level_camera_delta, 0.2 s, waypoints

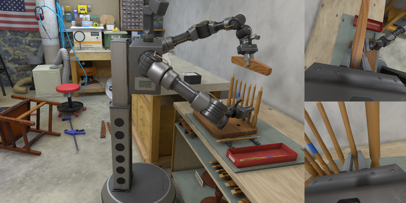R 616 530 1283, 90 1 44, 44 -1 -90, 15. L 601 272 1366, 12 83 -54, -98 0 -22, 24. Base. Camera 680, 1 36 93, 100 -2 0

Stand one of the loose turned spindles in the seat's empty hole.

R501511500500500499485 L500500500500500500476 B500500500
